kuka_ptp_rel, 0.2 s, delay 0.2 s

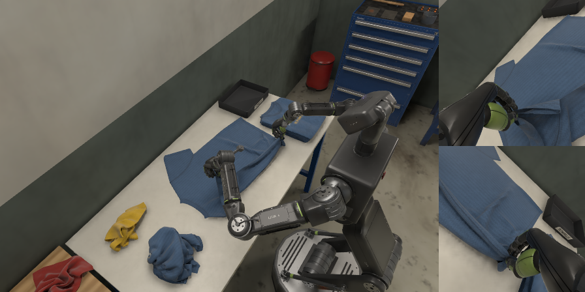R joints 43 55 -49 109 51 -79 40, 465 -263 74, -23 -2 -97, 97 7 -23, 2, tips 15 41 122, 21 58 124, 4 60 125, -12 56 122, -28 58 109. L joints 60 40 -56 96 50 -77 33, 564 188 142, -7 2 -100, -97 21 8, 0, tips 15 -42 123, 21 -55 125, 4 -54 125, -12 -51 122, -28 -53 110. Torso joints 437. Base. Camera -40 863 1294, 45 -52 -73, -80 -60 -6

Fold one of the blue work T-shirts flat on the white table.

R: PTP_REL {A1 0.89, A2 -1.52, A3 -0.58, A4 -2.42, A5 0.11, A6 -1.04, A7 -0.76}
R: GRIP(0.0)
L: PTP_REL {A1 -0.10, A2 -1.54, A3 -0.38, A4 -4.10, A5 0.62, A6 2.46, A7 -3.82}
